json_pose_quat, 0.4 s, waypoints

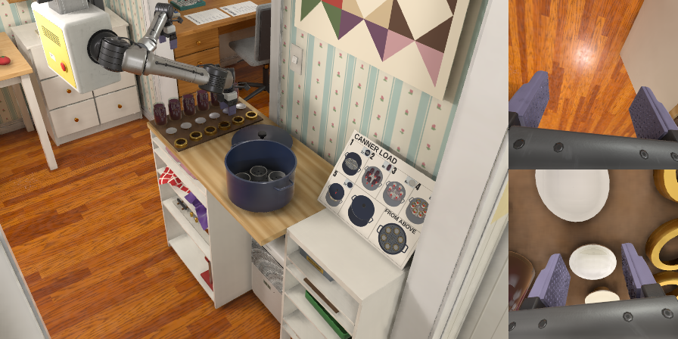R 570 -188 874, 0 0 -100, -11 -99 0, 61. L 595 338 1024, 0 0 -100, 0 -100 0, 94. Base. Camera -654 -1792 2083, 52 60 -62, 76 -66 0
{"right": {"position": [0.570, -0.188, 0.874], "rotation": [0.002, 0.999, -0.053, 0.001], "gripper": 0.061}, "left": {"position": [0.595, 0.338, 1.024], "rotation": [0.000, -1.000, 0.000, 0.000], "gripper": 0.094}, "base": [0.000, 0.000, 0.000]}

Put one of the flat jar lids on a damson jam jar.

{"right": {"position": [0.570, -0.187, 0.874], "rotation": [-0.001, 0.999, -0.049, -0.001], "gripper": 0.046}}
